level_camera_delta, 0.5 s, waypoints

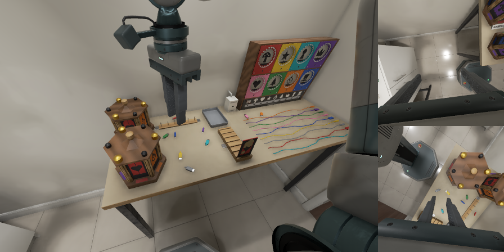R -35 229 297, 0 100 0, -62 0 78, 34. L -625 232 158, 0 100 0, 96 0 28, 128. Base. Head -16 42. Camera 528, 0 67 74, 100 0 0

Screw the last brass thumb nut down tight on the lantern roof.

done
